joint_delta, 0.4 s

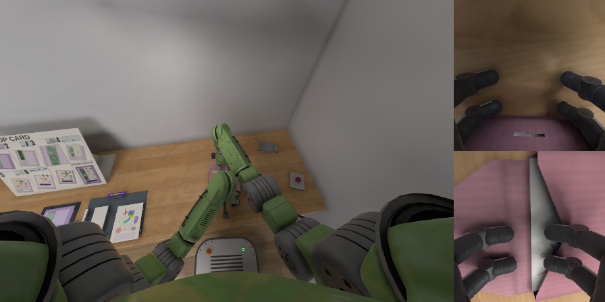R joints -23 12 47 32 138 129 -23, 491 1 3, -21 0 -98, -98 -1 21, 28, tips 18 -22 130, 18 22 131, -18 22 131, -18 -21 130. L joints -41 -14 18 110 119 147 71, 320 -1 11, 4 -1 -100, 0 100 -1, 61, tips 19 38 139, 18 -38 139, -18 -38 139, -18 39 139. Torso joints 761. Base. Head -2 55. Camera 104 -3 747, 57 -2 -82, -4 -100 0

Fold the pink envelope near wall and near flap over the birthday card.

R501502494497505499499501t501499502i500500500m500502500r500498501 L491493497515499490518500t500500500i500501500m500500500r500499500 B500500500 E500499
